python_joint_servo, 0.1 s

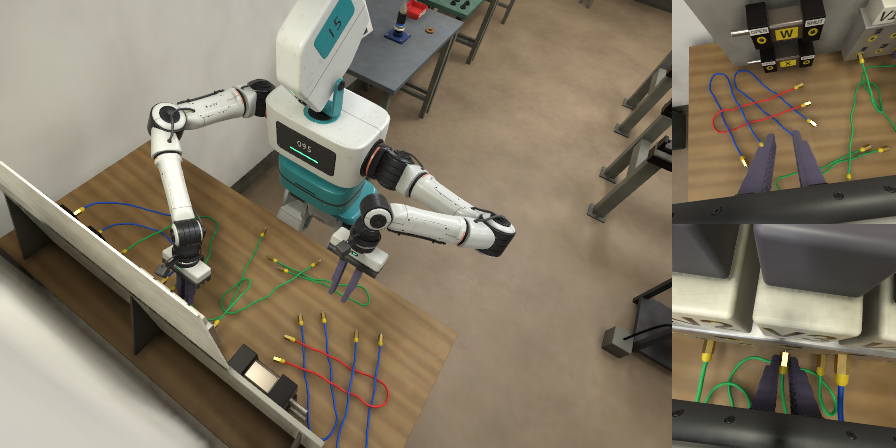R joints 104 13 -119 76 -87 60 64, 602 -72 69, 31 -1 -95, -1 -100 0, 15. L joints 122 75 -95 130 -85 92 55, 399 301 240, 36 0 -93, 0 -100 0, 26. Torso joints 326. Base. Camera 767 444 1095, -51 -26 -82, -56 83 9
right.servo_j([1.812, 0.230, -2.075, 1.332, -1.515, 1.054, 1.118])
right.gripper.move(0.015)
left.servo_j([2.127, 1.309, -1.666, 2.269, -1.479, 1.605, 0.960])
left.gripper.move(0.026)
torso.move(0.326)
base.move(0.000, 0.000, 0.000)

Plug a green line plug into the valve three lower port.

right.servo_j([1.803, 0.223, -2.072, 1.294, -1.522, 1.045, 1.098])
right.gripper.move(0.000)
left.servo_j([2.125, 1.307, -1.667, 2.266, -1.480, 1.604, 0.958])
